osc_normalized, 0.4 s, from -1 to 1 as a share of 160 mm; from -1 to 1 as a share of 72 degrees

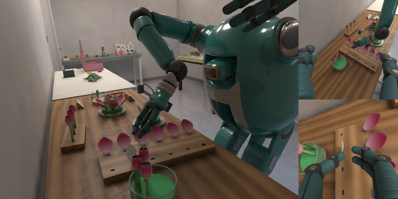R 525 74 874, 68 16 -72, -8 -96 -28, 14, tips 0 -16 146, 12 15 147, -12 15 147. L 392 314 1175, 51 -70 -50, -84 -52 -13, 126, tips 0 75 145, 12 -74 147, -12 -74 147. Base. Camera 716 597 1159, -38 -87 -31, -91 42 -6

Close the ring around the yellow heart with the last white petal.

[0.060, 0.056, -0.022, 0.070, 0.012, 0.012, 0.78, 0.000, 0.000, 0.000, 0.000, 0.000, 0.000, 0.000, 0.000, 0.000, 0.000, 0.000, 0.000, 0.000, 0.000, 0.000, -1.00, 0.000, 0.000, 0.000, 0.000, 0.000, 0.000, 0.000, 0.000, 0.000, 0.000, 0.000, 0.000]
